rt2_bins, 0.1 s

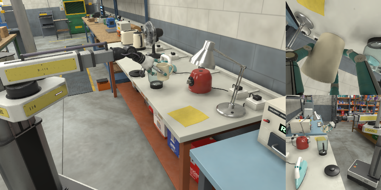R 545 588 1130, 53 57 -63, -73 68 1, 69, tips 0 -61 145, 25 22 151, -25 22 151. Camera 1034 -578 1590, -43 79 -44, 89 45 -7

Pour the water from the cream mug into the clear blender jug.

0 128 127 136 128 128 128 158 128 128 128 128 128 128 128 128 128
